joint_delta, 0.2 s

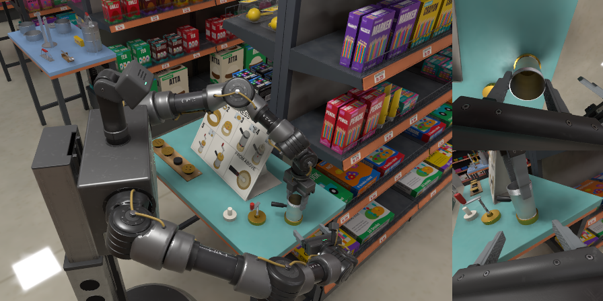R joints 74 26 -103 57 -16 56 -126, 629 -81 880, -10 93 -34, 99 11 0, 88. L joints 107 -9 -137 64 -49 35 -165, 616 31 913, 0 0 -100, 43 -90 0, 58. Torso joints 719. Base. Camera 181 -906 1929, 15 77 -62, 98 -18 0

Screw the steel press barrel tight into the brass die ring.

R500501500501500499500500 L502501498505504499490511 B500500500
